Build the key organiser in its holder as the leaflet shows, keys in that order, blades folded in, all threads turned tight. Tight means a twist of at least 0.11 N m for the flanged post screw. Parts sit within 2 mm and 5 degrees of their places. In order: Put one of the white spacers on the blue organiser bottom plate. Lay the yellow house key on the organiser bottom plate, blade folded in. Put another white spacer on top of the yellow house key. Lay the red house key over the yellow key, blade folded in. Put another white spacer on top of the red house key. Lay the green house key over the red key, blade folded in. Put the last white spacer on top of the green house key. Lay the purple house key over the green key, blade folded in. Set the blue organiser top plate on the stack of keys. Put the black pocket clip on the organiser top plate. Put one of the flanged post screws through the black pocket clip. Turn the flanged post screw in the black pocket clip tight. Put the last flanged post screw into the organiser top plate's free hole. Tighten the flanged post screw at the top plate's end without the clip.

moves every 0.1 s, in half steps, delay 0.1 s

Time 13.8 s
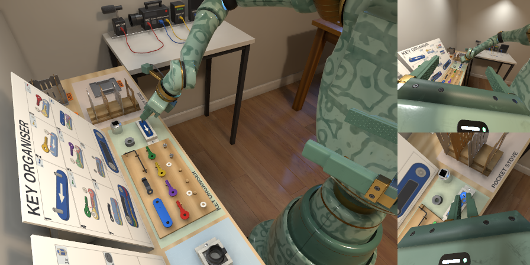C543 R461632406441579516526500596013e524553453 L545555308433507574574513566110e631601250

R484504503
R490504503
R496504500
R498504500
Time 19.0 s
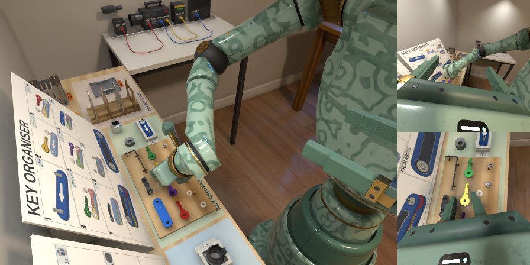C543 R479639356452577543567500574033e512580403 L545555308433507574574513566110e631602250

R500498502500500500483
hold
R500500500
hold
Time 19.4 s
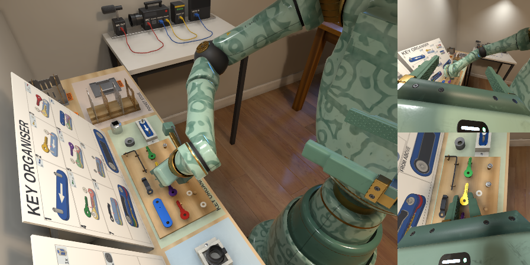C543 R479639357452577543567500574020e512580403 L545555308433507574574513566110e631602250

hold
R500496500500500500494
R500490502
R499480510
R498470520
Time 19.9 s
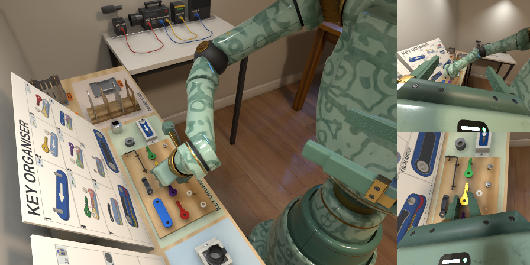C543 R479638356452577543567500574020e512579404 L545555308433507574574513566110e631602250

R491464543
R485462565
R480468586
R479480596
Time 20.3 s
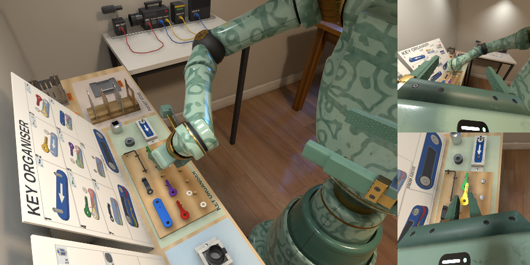C543 R477630365452577542567500575020e511575413 L545555308433507574574513566110e631602250

R479494594
R482506586
R487512563
R493514539
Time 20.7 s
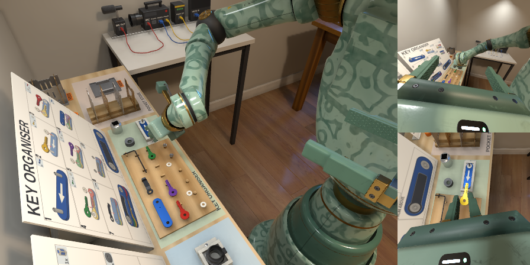C543 R473629385452577543567500574020e514569431 L545555308433507574574513566110e631602250

R497512518
R498508506
R500504500
hold
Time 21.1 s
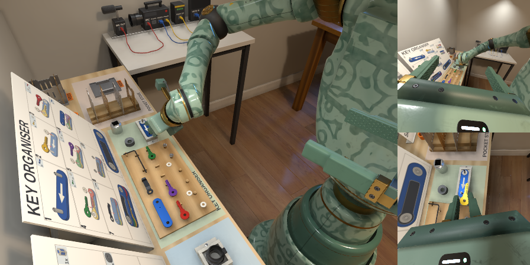C543 R471632391452577543567500574020e515568434 L545555308433507574574513566110e631602250

hold
R494500504
R485502509500502500500
R479502512
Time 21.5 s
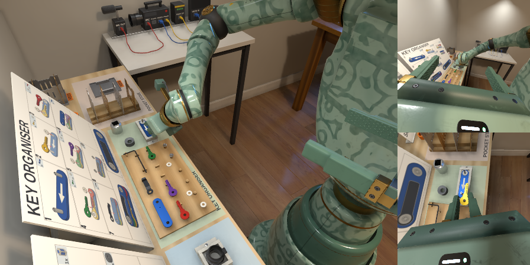C543 R470632391453577543567500574020e515568434 L545555308433507574574513566110e631602250

R479504512
R483504509
R488504507
R494504504
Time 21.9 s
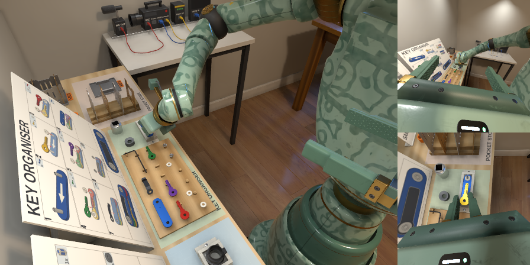C543 R466633393453577543568500574020e515568434 L545555308433507574574513566110e631602250

R498506502
hold
R502502500
R502504500
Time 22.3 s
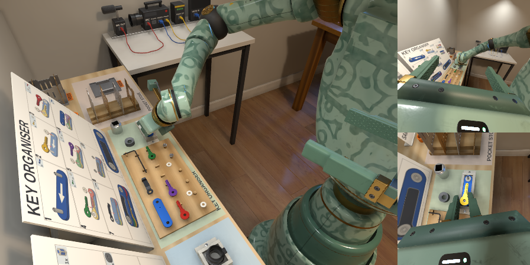C543 R465634394453577543568500574020e515568434 L545555308433507574574513566110e631602250

R500506500
R500506500
R500506500
R500508500
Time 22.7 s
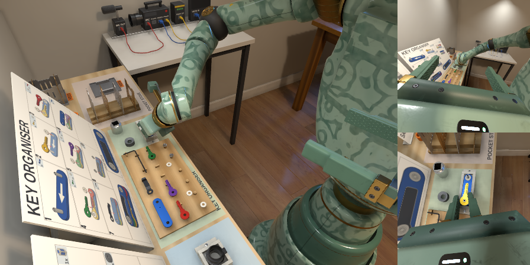C543 R465636394453577543568500574020e516568434 L545555308433507574574513566110e631602250

R502510500
R502508500
hold
hold
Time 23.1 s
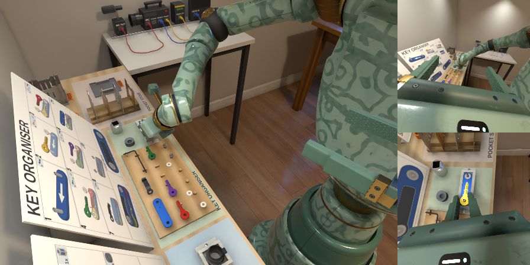C543 R466637394453577543568500574020e516569433 L545555308433507574574513566110e631602250

hold
R500500500500500500510
R500500500500500500508e496494498
hold
R500500502
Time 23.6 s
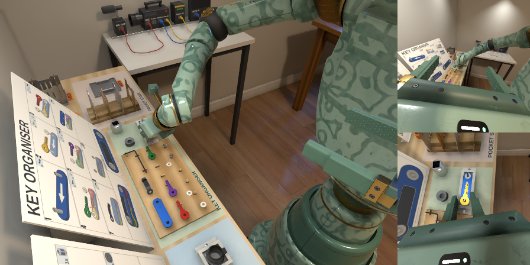C543 R465637394453577544568500574028e515569433 L545555308433507574574513566110e631602250

R500498502
R500492502
R502484498
R505476492500498500500
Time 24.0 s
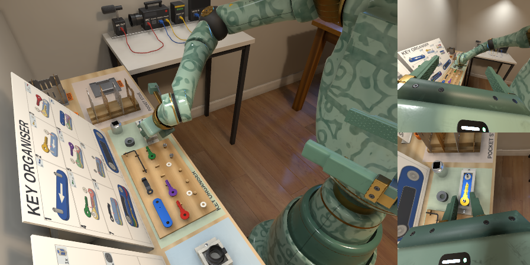C543 R466636394453577543568500574028e515568433 L545555308433507574574513566110e631602250

R514474479500496500500
R527476462500492498500
R540480441500486498497
R550484424500484500500
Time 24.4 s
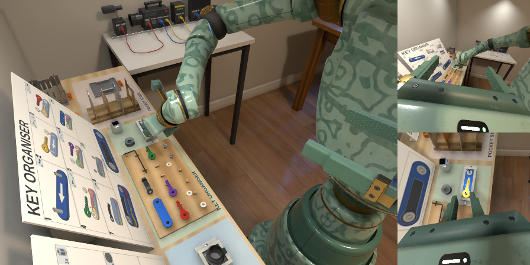C543 R470631387451577541564500577028e515568433 L545555308433507574574513566110e631602250

R558488413500482500500
R560490411500480498500
R560494411500480498500
R558498411500480500500
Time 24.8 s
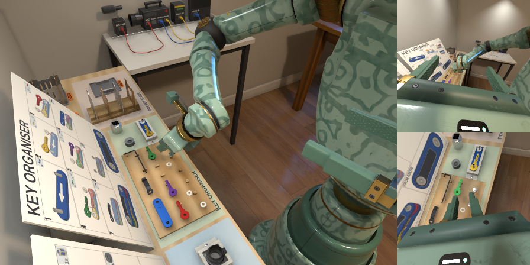C543 R482628369446578533552500585025e513572424 L545555308433507574574513566110e631602250

R558504411500480500500
R560512411500480498500
R560516411498480498500
R560516413498482498500
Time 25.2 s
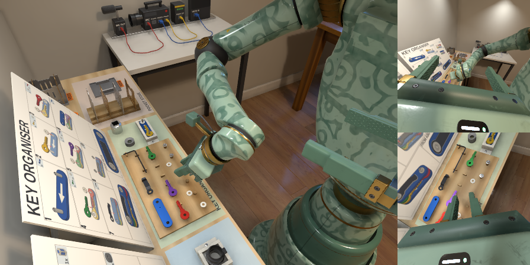C543 R495630349442578524538500592025e513579409 L545555308433507574574513566110e631602250

R552516424500484498500
R544518439500486498500
R529514460500490500500
R515510481498494500500
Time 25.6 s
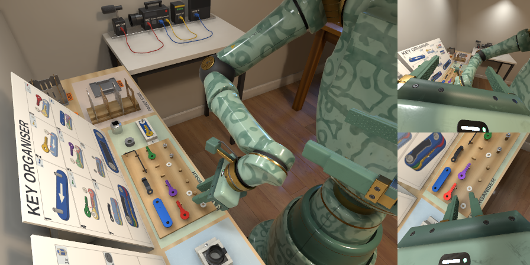C543 R505634334441579518528499596025e516585394 L545555308433507574574513566110e631602250

R506508494
hold
hold
R502498500
hold
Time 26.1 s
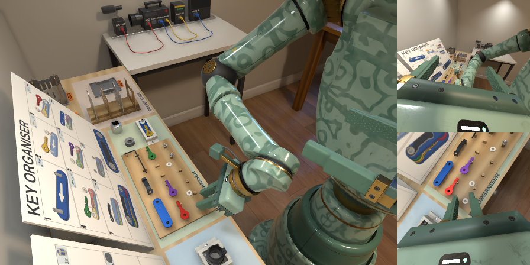C543 R507635332440579516526500597025e517586392 L545555308433507574574513566110e631602250

hold
R500504500
R500508502
R500510502
R500512502
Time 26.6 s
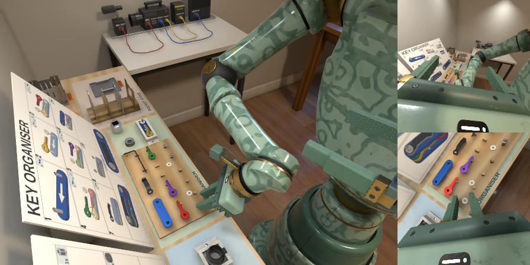C543 R507636332440579516526500597025e517586392 L545555308433507574574513566110e631602250

R500510500
R500506500
hold
hold
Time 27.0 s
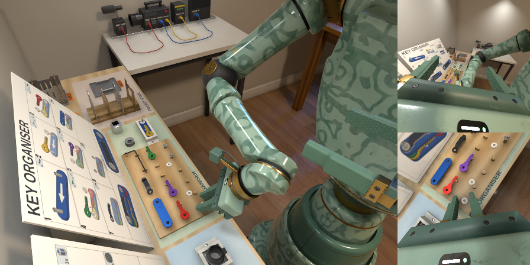C543 R507638332440579516526500597025e518586392 L545555308433507574574513566110e631602250

R500500500500500500484
hold
hold
hold
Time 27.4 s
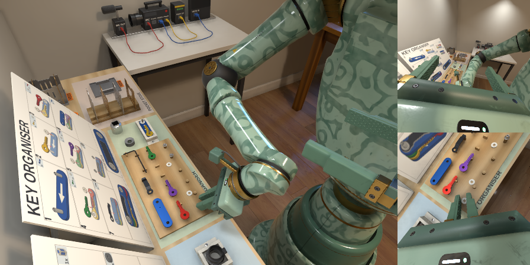C543 R506638332440579516526500597013e518586392 L545555308433507574574513566110e631602250

hold
R502496500500500500496
R500490502500500500504
R495482508
R487476519
R477472538
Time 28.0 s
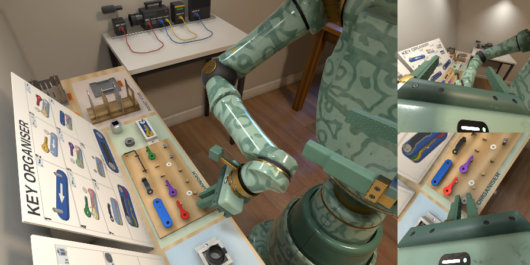C543 R506636333440579516526500597013e517586393 L545555308433507574574513566110e631602250

R464472559
R452476576
R444480586
R443482591
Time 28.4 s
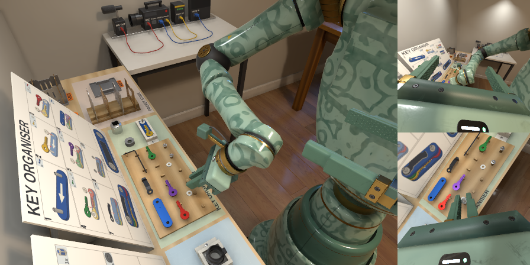C543 R499631345440579516526500597013e513580406 L545555308433507574574513566110e631602250

R443484591
R443490591
R443498591e510448583
R443504593
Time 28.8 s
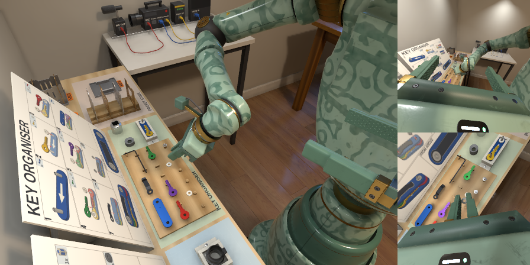C543 R486628364441579516526500597013e513571427 L545555308433507574574513566110e631602250

R445506590
R448508584
R455510574
R468514555
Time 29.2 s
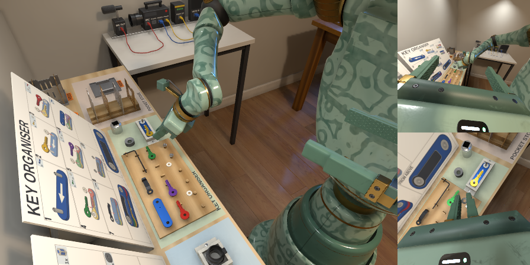C543 R474629384441579516526500596013e517561442 L545555308433507574574513566110e631602250

R480514534
R491512515
R498508506
hold
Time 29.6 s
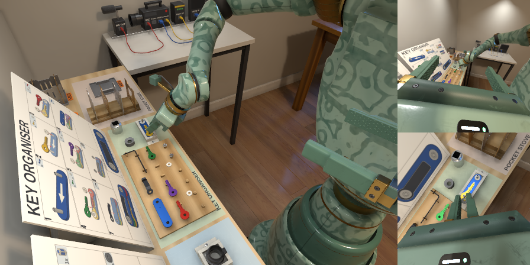C543 R469633392441579516526500597013e520558446 L545555308433507574574513566110e631602250

R500500500
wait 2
R498500500
R492500501
R488500503
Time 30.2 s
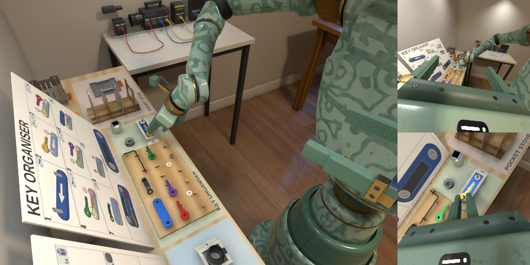C543 R468633392441579516526500596013e520559446 L545555308433507574574513566110e631602250

R488500503
R490502501
R494502500
hold
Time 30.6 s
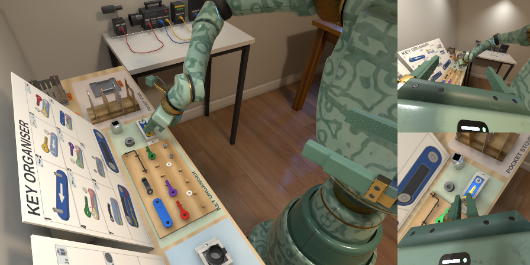C543 R466634393441579516526500596013e519559446 L545555308433507574574513566110e631602250

R500500500
R500502500
R500504500
R500504500
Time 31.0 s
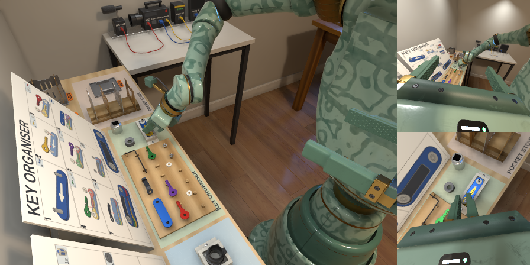C543 R465634393441579516526500596013e519559446 L545555308433507574574513566110e631602250

R502504500
R502506500
R500508500
R500508500
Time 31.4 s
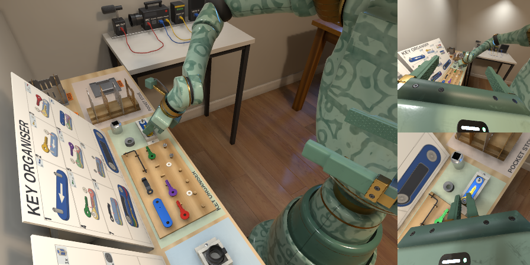C543 R465635393441579516526500596013e519559445 L545555308433507574574513566110e631602250

R500506500
hold
hold
hold
R502500500500500500510
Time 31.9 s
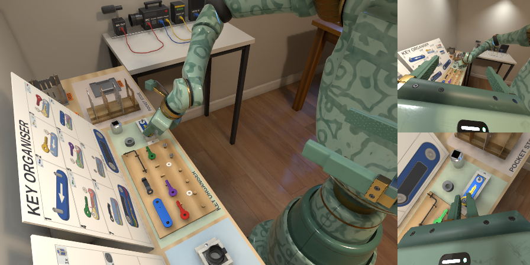C543 R465637393441579516526500596013e519560445 L545555308433507574574513566110e631602250

R502500500500500500508
hold
R500498502
R500496502
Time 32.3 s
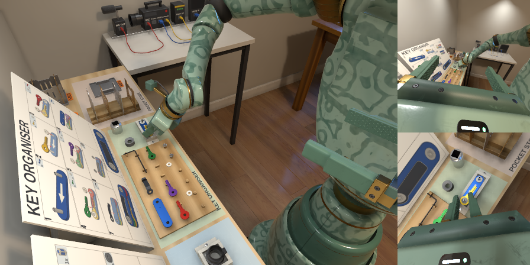C543 R465637393441579516526500596021e519560445 L545555308433507574574513566110e631602250

R500492500
R500484498500502500500
R502478496500506498500
R507476489498518494500
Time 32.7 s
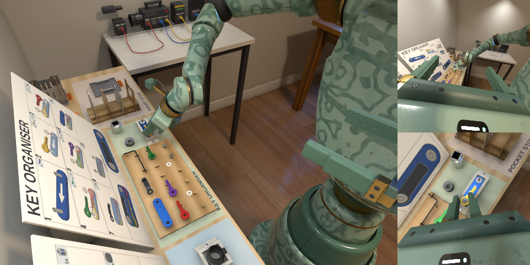C543 R465635393441579516527500596021e519559445 L545555308433507574574513566110e631602250

R511476481495532490500
R514480473491546487500
R519486464489558485500e468510444
R521490462489564483500
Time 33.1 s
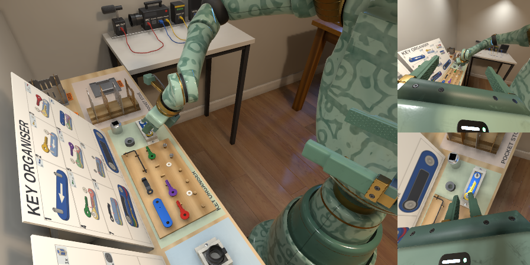C543 R467630389451583525548501588021e516560440 L545555308433507574574513566110e631602250

R523492462487566483500
R525496460485566487500
R523496458485566491500
R525498460485566491512
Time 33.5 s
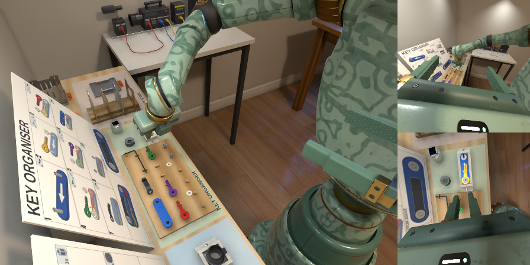C543 R472629381476591534583501555021e510562428 L545555308433507574574513566110e631602250

R525498458485566493500
R525498458488566497500
R525498458488566499500
R525500456490566501500
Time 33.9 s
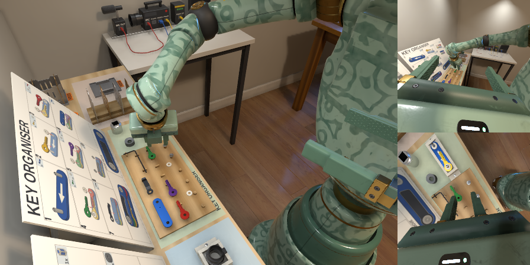C543 R477628372497595532600500508033e507562420 L545555308433507574574513566110e631602250

R527500456494566500500
R527500454496568500500
R525500454498568500500
R525500454500566498500
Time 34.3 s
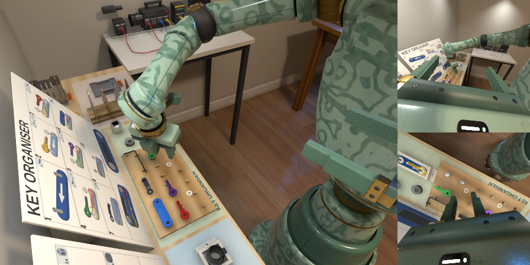C543 R483628362511596524591500458033e505561414 L545555308433507574574513566110e631602250

R525500454502566496500
R522500452504566494500
R522502452505566492500
R522502452505566490500
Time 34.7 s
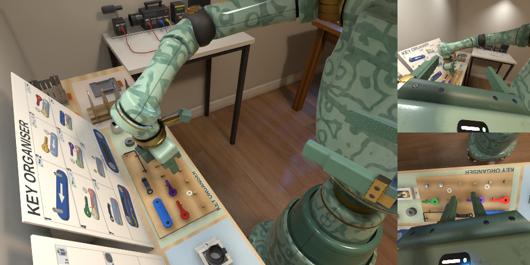C543 R488629351525595517559499419033e504560407 L545555308433507574574513566110e631602250

R522502452503566488500
R521502454501566484500
R521502454501564482500
R519504454498564480500
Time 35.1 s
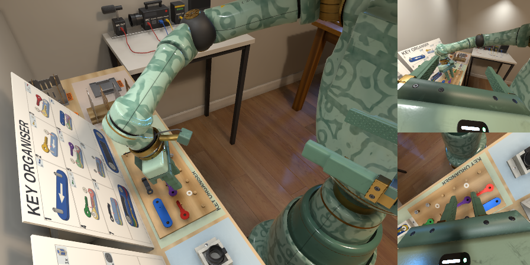C543 R493629341540592504512499401033e503561401 L545555308433507574574513566110e631602250

R519506454497564480500
R517508457493562481500
R515512459491562481500
R513514463489556483500
